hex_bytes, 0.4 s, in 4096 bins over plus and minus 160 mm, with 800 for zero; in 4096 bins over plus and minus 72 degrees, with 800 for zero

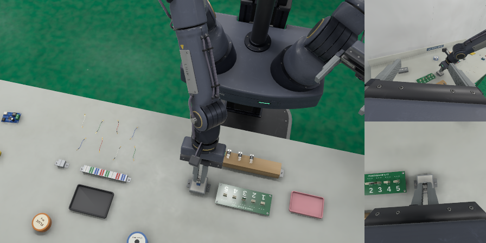R 19 1054 386, -9 92 -38, -97 0 24, 9. L 337 783 485, -73 16 -67, -67 4 74, 110. Camera 1102, -2 88 47, 100 3 0

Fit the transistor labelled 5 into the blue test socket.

7DF80B843800800800FF68018027FC800800800000
